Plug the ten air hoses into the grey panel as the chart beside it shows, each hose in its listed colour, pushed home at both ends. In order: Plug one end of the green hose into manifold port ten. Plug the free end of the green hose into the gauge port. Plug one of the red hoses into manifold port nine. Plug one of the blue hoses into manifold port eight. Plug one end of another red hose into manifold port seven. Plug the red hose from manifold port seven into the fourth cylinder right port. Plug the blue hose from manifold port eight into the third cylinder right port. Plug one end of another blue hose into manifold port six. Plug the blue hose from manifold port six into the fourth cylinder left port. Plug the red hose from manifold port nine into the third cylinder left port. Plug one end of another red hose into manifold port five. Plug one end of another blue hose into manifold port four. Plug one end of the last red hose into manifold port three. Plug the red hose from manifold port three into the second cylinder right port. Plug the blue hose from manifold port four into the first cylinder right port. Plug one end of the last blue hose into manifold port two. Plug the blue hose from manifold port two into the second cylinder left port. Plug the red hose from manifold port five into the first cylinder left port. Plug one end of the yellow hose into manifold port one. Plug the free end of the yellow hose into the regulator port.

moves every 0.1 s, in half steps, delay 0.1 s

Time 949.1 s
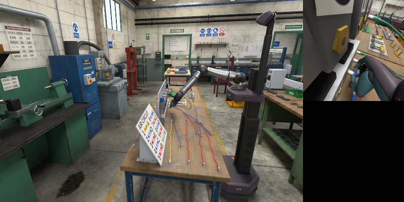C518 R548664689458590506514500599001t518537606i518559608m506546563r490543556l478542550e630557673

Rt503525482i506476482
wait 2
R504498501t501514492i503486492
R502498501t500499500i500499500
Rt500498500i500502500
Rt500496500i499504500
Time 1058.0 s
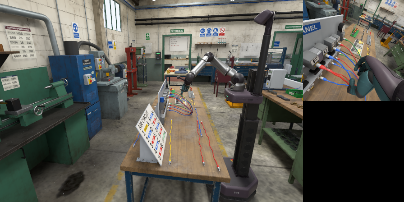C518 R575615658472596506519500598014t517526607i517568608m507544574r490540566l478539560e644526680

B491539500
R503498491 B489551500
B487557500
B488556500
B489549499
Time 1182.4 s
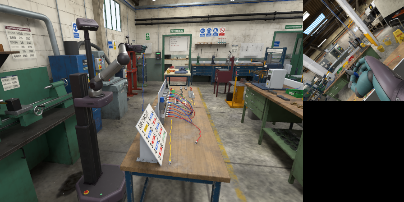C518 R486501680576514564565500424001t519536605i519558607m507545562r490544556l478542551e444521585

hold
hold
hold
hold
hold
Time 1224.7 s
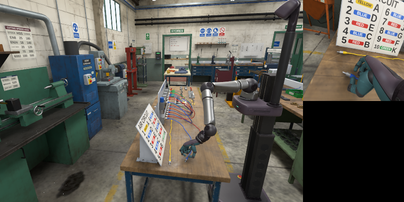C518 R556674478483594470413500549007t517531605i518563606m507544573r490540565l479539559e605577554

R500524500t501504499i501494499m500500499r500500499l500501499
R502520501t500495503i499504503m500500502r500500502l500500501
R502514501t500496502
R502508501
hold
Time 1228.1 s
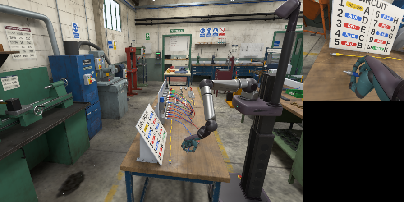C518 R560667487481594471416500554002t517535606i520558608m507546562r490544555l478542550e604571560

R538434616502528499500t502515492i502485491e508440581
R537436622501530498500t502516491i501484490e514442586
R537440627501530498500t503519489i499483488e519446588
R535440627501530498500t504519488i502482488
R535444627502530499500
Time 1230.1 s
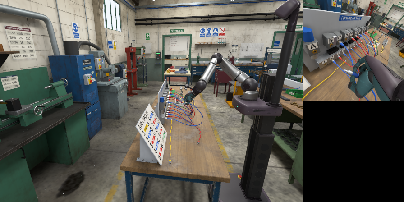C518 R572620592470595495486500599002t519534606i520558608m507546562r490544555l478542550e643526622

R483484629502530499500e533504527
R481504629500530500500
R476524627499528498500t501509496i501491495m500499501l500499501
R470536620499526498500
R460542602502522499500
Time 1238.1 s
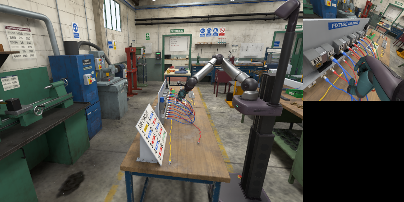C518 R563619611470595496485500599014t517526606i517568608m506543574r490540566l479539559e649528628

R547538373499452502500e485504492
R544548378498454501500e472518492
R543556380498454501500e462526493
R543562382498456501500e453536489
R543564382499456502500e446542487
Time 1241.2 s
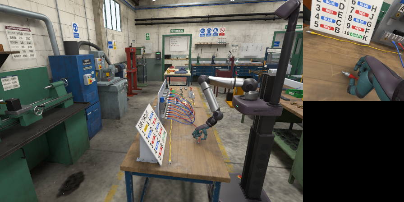C518 R590673531487594468408500539014t517526606i517568608m506543574r490540566l479539559e613571607

R496524493t501509497i502492497m500501498r500501498l500500498
R498526494t500499501i500499501m500500501r500500501l500500501
R501526498t501504499i501494498m500500499r500500499l500500499
R502520499t500495502i499504502m500500502r500500502l500500501
R501516502i499504502r500500501
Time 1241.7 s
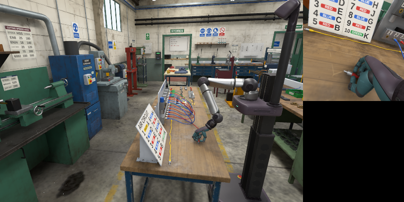C518 R589678529486594469409500541004t518533605i519561606m506543573r490540565l478539559e612575604

hold
R502504501
Rt500499501
hold
hold
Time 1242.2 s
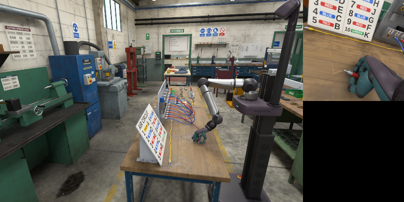C518 R589680529486594469409500541009t518530605i518564607m506544574r490540566l478539559e612577604

Rt499504501i500496501
hold
Ri501495500
Rt500503500i501495500
Ri501495500
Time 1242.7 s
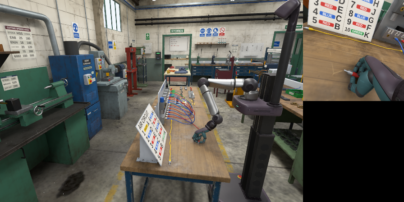C518 R589680529486594469409500541004t518533606i518561608m506544574r490540566l478539559e612577604

Rt501505497i501494496m500500499r500500499l501500499
Rt501513492i502487491m500500497r500500497l501501497
Rt502519488i503482487
Rt502518490i502483489m500500497r500500497
Rt502519490i501482490m500500497r500500497l500500498
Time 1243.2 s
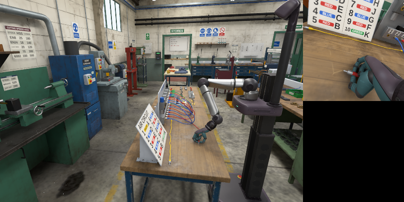C518 R589680529486594469409500541001t518535605i521557606m506544572r490540563l479540557e612577604

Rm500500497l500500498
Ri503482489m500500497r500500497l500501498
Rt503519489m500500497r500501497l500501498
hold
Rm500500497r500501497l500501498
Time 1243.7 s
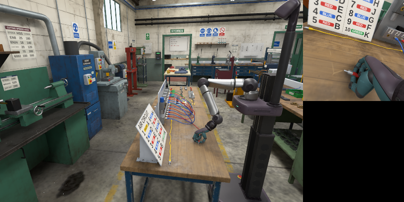C518 R589680529486594469409500541000t518535605i519557607m506544567r490541559l478541554e612577604

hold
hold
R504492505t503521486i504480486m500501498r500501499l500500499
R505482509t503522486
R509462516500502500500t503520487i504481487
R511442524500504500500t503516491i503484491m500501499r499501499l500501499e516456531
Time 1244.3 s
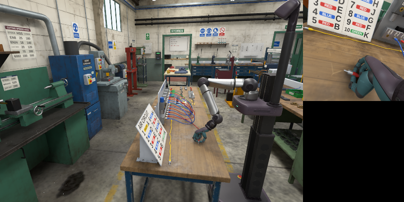C518 R590679530486594469409500541001t518535605i519557607m506545563r490542556l478542551e612576604

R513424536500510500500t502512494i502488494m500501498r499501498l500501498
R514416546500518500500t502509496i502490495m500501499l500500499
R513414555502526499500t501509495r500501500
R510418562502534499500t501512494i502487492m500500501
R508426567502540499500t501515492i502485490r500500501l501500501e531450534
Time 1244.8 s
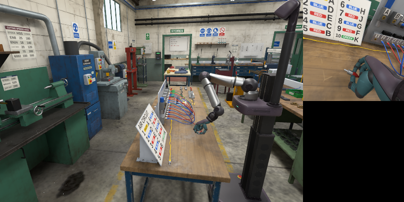C518 R592663539483594471414500551002t518535605i519558608m506546561r490543555l477542550e616564611

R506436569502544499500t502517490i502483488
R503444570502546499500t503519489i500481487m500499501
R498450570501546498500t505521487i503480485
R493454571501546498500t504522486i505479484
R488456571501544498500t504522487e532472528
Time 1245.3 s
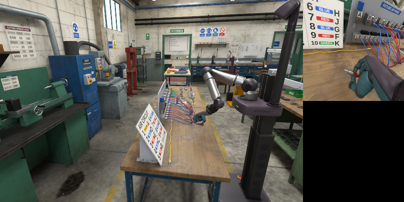C518 R592650553476595478434500575001t518536605i518557607m506545563r490543556l478542551e623555618

R482456572502544499500t503518490i504482488m500501499
R477456574502544499500t502514493i503485491m500501498r500501498l500500499
R470456574502546499500t501509496i502489494
R466456575501546498500i502490494r500500499
R458456575501546498500m500500501l500500501e527480519
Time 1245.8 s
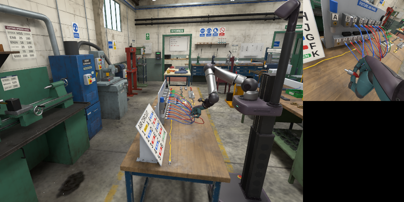C518 R587642567471595487458500591001t518535605i518557608m506546561r490544555l478542550e630548623

R453456577501544498500
R447456579499546498500
R442456578499546498500
R439456579499546498500
R434456579502544499500e499498498
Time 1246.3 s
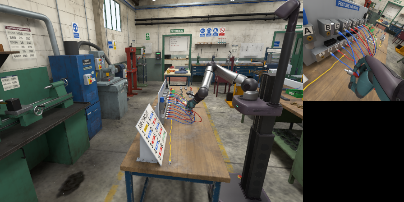C518 R576633585470595498494501600002t518535605i519558608m506546562r490543555l477542550e635544626

R432460577502542499500
R428466572502538499500
R423478561499532498500
R419492550500524500500
R417504536500516500500
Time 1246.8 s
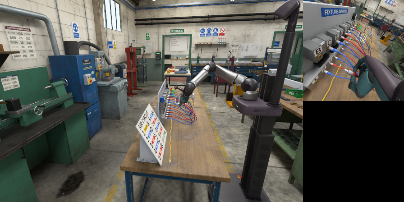C518 R560626601472596506521500598002t518535605i519558608m506546562r490543555l477542550e633545625

R420512525t502511495i502488492m500499501r500500501l501500500
R429514515t502513494i502486491e463538474
R443510511t502516492i503484489
R461506508t503518490i503482487
R475502506t503517491
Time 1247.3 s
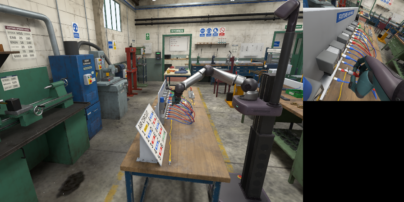C518 R545628605473596507527500596001t518535605i519557608m506545563r490543556l478542551e625551619

Rt502513494i502486491m500501499r500501499
Rt501509497i502490494
R500498500
Ri501489493r500499500
hold
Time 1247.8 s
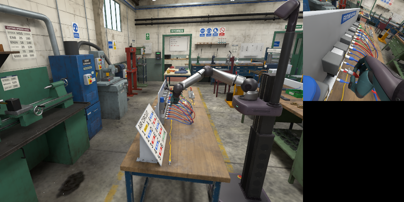C518 R542629606472596507526500596002t518534606i518557608m506546562r490544555l478542550e623553618

hold
hold
Rt502511495
hold
R499498502500496500500
R495498504500490500500
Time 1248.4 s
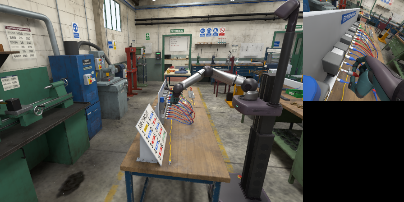C518 R542629606472596507526500596002t518534606i522557607m506546562r490543555l478542550e623553617

R491498505500486500500
R489498505500486500500
R487498504500490500500
R487498504
R490498501
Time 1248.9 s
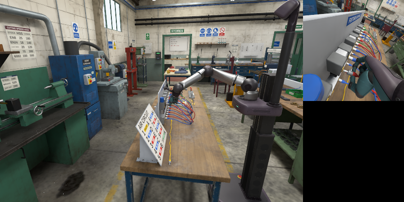C518 R540629606472596505519500598002t518534606i522557607m506546562r490543555l478542550e624552618

R492498500
Rt503511494m500499501
hold
Rt504513493i499488492
Rt504516491i500485490
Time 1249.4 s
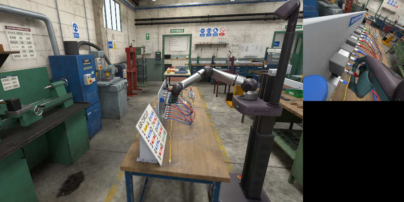C518 R538629606472596505518500598001t518534606i522557607m506545563r490543555l478542550e623553617

Rt504518490i501484489
Rt504520488i504483489
R499496502t504523485i505480486
R499494502t504523486
R497492503
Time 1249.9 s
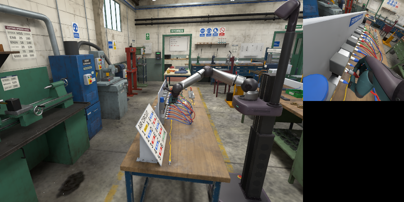C518 R538629606472596505518500598001t520535605i519557607m506545563r490543555l478542550e623553617

R495492504
R493492504
hold
hold
R494494502
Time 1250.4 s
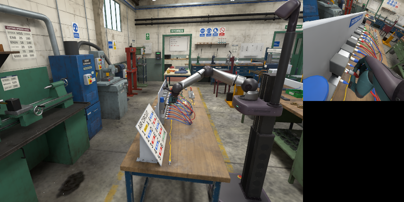C518 R538628606472596505518500598001t518535605i519557607m506545563r490543555l478542550e623553617

hold
hold
R499494502
R502494501
R511496501
R516498499
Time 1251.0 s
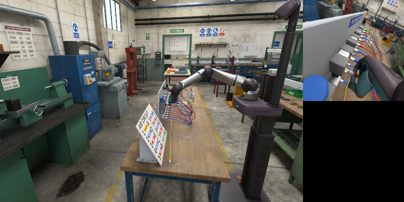C518 R538628606472596505518500598001t519535605i519557607m506545563r490543555l478542550e623553617

R521500500
R520500498t501518490i504483489m500500499
Rt500514493i503486492m500501498r499501499l500500499
R508498498t499509496i502490495
hold
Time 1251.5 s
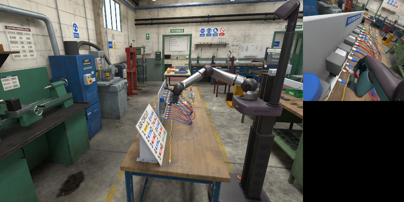C518 R541628606472596505518500598001t521535606i518557607m506545562r490543555l478542550e625551619

Rm500500501r500500501l501500501
hold
hold
R502502501500494500500
R501504502500486500500
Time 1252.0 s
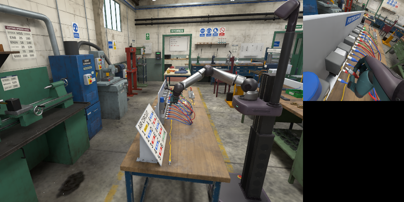C518 R541628606472596505518500598002t521534606i519557608m506546562r490544556l478542551e625551619

R499508502500476500500
R497508503500472500500
R494508502500476500500
R492504502500482500500
R490500501
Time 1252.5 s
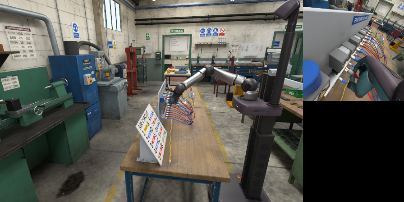C518 R540630606472596501504500600002t521534606i519557608m506546562r490544556l478542551e627551621

R490498501
R492496500
R494496500t499510495i502490494
Rt499511494i503488492
Rt499514493i503486491
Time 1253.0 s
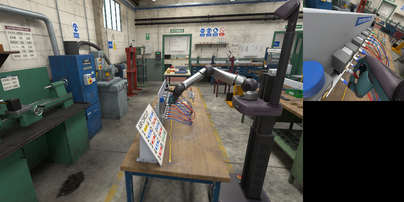C518 R538630607472596500500500600002t520535606i518558608m506546562r490544556l478542551e627551621

Rt500516491i504484489
Rt500518489i504482487
Rt501520488i505480485
Rt501522486i505478483
hold
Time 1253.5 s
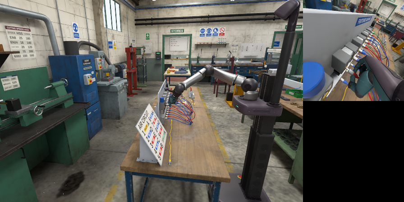C518 R538630607472596500500500600001t519535605i518557608m506546562r490544556l478542551e627551621

R498494499
R497490497
R495484497
R494482495
R494484495
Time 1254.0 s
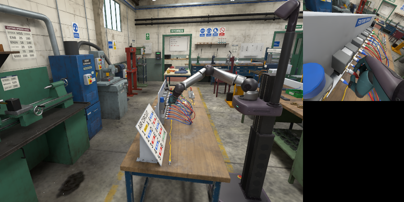C518 R538629607472596500500500600001t519536605i518558608m506546562r490544556l478542551e627551621

R494486495
hold
hold
hold
R494492495501502502500i506477481
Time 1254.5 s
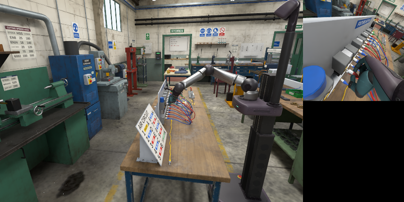C518 R538628607472596500500500600001t519536605i518558608m506546562r490544556l478542551e627550621

R492492494501506502500t502522486
R488492493501508502500i506476481
R483492493501506502500
R479492494
R475492495
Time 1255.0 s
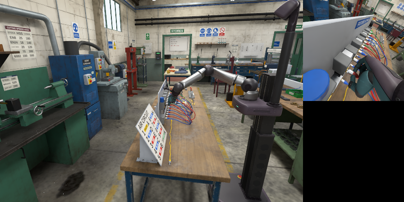C518 R537628607472596501505500600001t519536605i518558608m506546562r490544556l478542551e625551619

R474492496
R473492494t503523484i505477482
hold
R481492493
hold
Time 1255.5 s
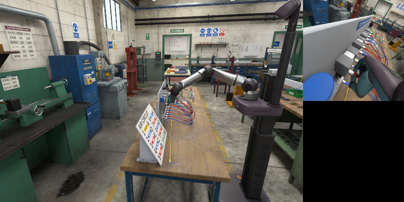C518 R535628607472596502506500600000t517537605i518558608m506546562r490544556l478542551e624552618

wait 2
R490494495e498506501
R497496497
R506496498
R512498498500498500500
hold
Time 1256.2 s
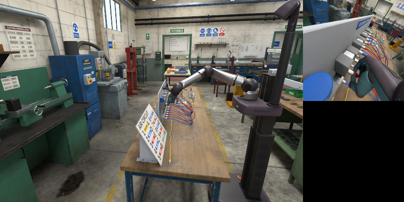C518 R535628607471596501505500600000t518537605i518558608m506546562r490544556l478542551e624552619

hold
hold
R504496499t501518489i504481487
R502496499t500506497i501493497
Rt500499500i500501500
Rt500497501i500503500
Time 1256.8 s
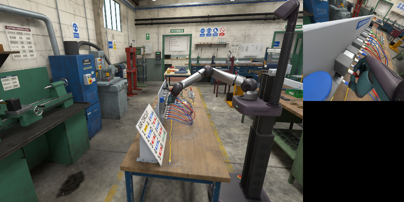C518 R535628607472596501505500600001t519536606i518559609m506546562r490544556l478542551e625552619

R504492499t500495500i500504499
R508486500t498490500i499509499m500499505r500498503l500498503
R520474498t498492500i499508499m500499506r501496504l501497505
R534464496t499496500i499504499m500498508r500499504l501498506
R554454486500498500500m500499507r500499503
